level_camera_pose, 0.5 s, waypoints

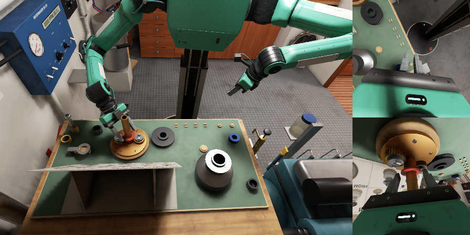R -172 691 490, 51 77 -39, 60 1 80, 63. L 270 542 623, -36 90 23, 53 -1 85, 14. Base. Camera 1685, 4 76 65, 100 -6 0
R457673372551577461560501580063 L567635406464590523553499585014 B500500500

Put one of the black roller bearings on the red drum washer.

R440669381546577455569500572063 L568635406
